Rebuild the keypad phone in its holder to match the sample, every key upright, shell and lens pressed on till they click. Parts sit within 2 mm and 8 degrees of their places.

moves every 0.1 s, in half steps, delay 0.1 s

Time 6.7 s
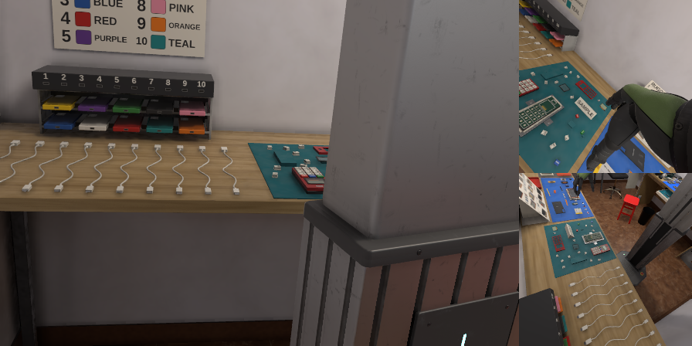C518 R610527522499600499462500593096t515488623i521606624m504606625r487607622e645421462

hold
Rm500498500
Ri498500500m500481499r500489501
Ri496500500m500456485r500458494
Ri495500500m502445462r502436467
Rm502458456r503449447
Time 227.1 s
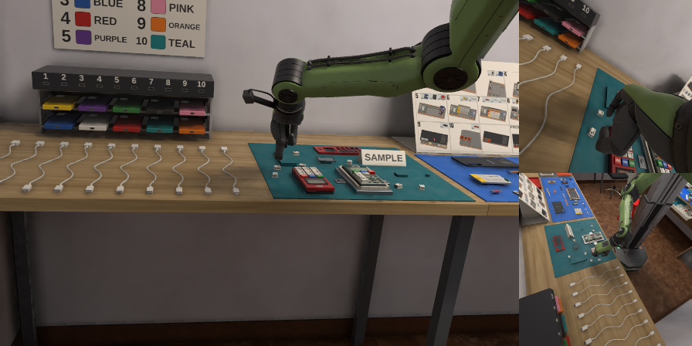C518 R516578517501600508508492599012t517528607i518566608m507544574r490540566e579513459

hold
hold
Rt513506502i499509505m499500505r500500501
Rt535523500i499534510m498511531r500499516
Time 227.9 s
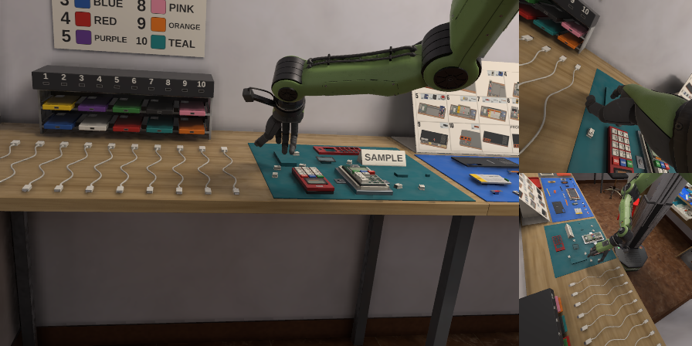C518 R516577517502600508508492599034t569574594i521630609m503615625r485586621e579513459

Rt488521485i504506495m501512492r499533482
Rt494504498i499493508m500493506r500510491
Rt498486510i491463524m499454520r500483510
Rt490470515i490431527m500413500r504430513
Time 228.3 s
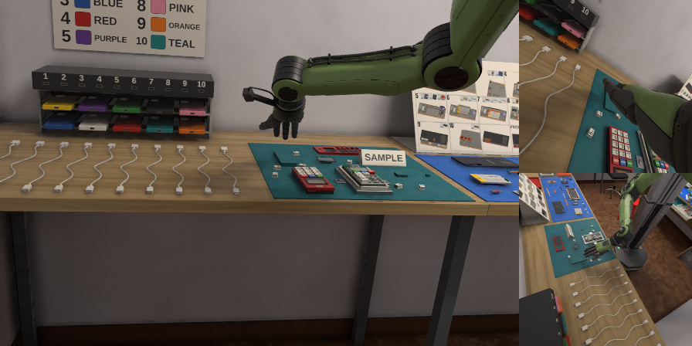C518 R516577516502600508508492599022t558602574i525636605m504642612r483640602e579513459

Rt478458510i495420514m502409464r507404481
Rt469456497i499446502m503443454r506425454
Rt476469494i501476497r504468453
Rt485483494i500494499r501495477
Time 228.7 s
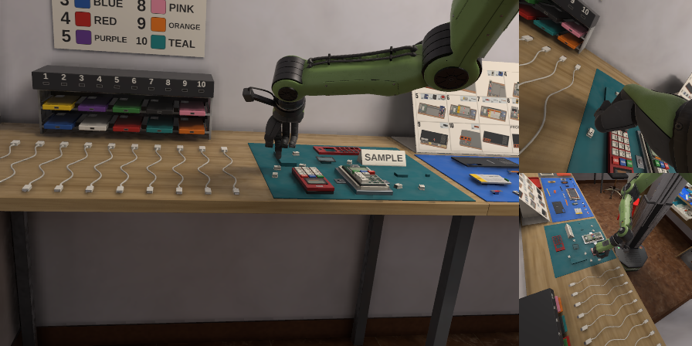C518 R516577516502600508508492599000t532556585i516554626m506545583r490541581e579513459

Rt494493498m500499494r500500492
R504500501502498500500t497497498i501495499m500500495
R523500493506490501500
R547502485510480503500
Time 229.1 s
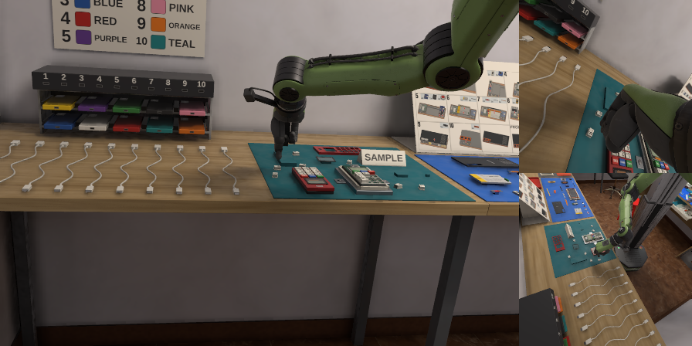C518 R517577516501600509507491599000t522545580i517550625m506544575r490540567e580513459

R567502482511470506500
R582504480509464507500
R588504477503464507500
R593500473495466503500
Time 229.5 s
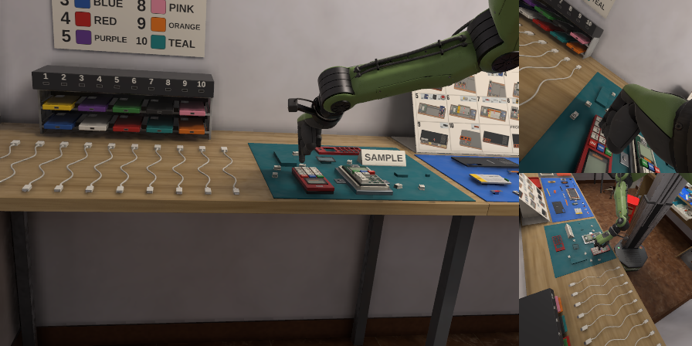C518 R532577513494599516485484597000t521544580i518547624m506544575r490540566e601505464

R595502472488472498500
R594506469481478493500
R581504474481486491500
R564500479486492488500
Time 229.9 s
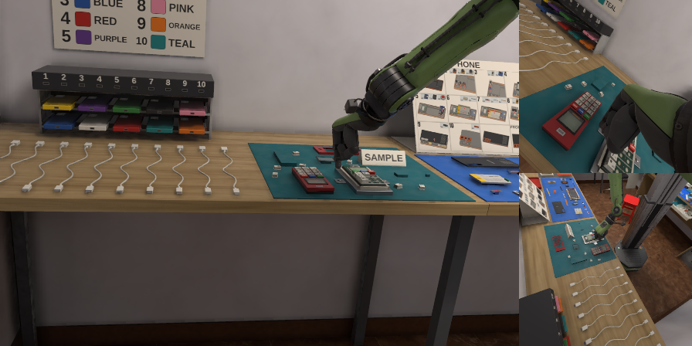C518 R552578507494600505465493594000t521544580i518547624m506544575r490540566e612479475

R538496488491496491500
hold
hold
hold
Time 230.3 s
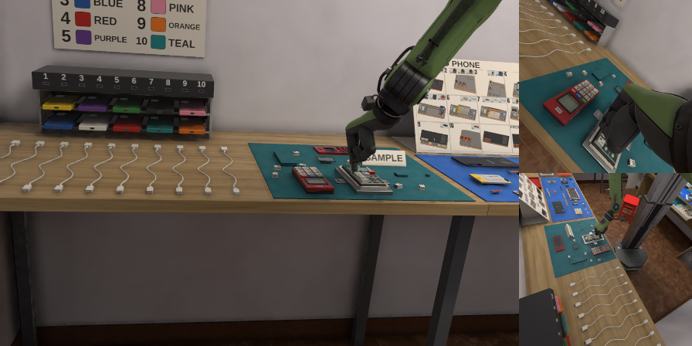C518 R558577505499600499463500593000t521544580i518547624m506544575r490540566e607467481

hold
R502500500
hold
hold
R502510502502500502500
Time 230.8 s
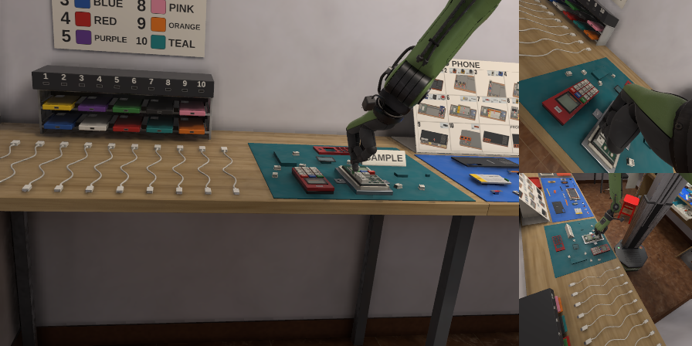C518 R558577505499600500463500593000t521544580i518547624m506544575r490540566e607467481

R500520502
R500520500
R500512500
R498506500
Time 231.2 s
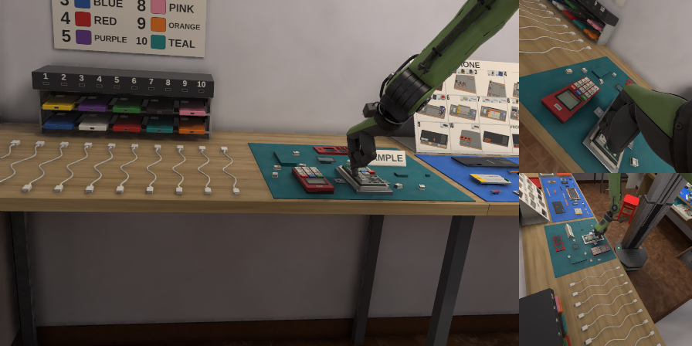C518 R559581505498600500463499593000t521544580i518547624m506544575r490540566e612473477

hold
R500500500
R504500501
R506498499
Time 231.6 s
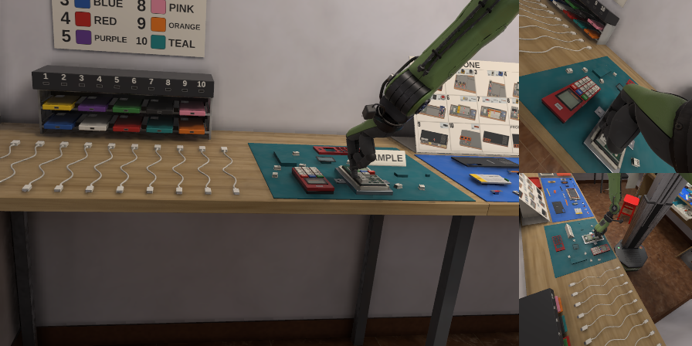C518 R559581505498600500463499593000t521544580i518547624m506544575r490540566e613475476

R506498499
hold
hold
R500496500500500500500
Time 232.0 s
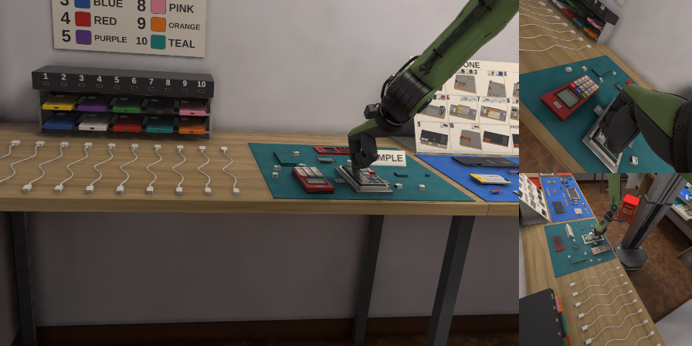C518 R560581505498600500463499593000t521544580i518547624m506544575r490540566e613474477

R498490498
R498478498498500498500
R498470498501500494500
R495468495509500491500
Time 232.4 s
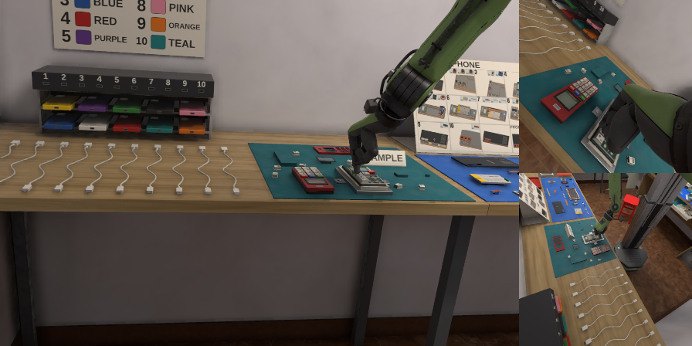C518 R559578505500600500463500593000t521544580i518547624m506544575r490540566e609469479

R491466491518502490500
R495476491513500494500
R501490496507500497500
hold
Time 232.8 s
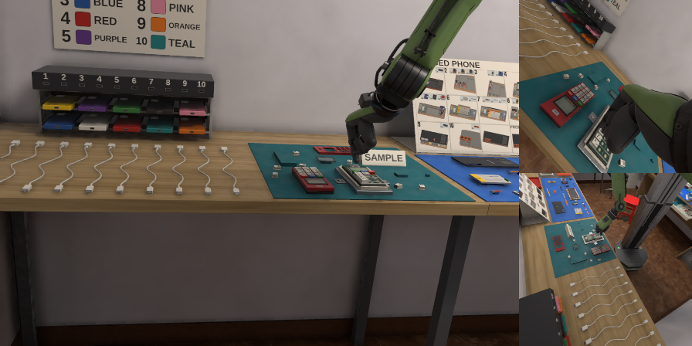C518 R558572504505600509463494593000t521544580i518547624m506544575r490540566e600462484

hold
hold
hold
hold
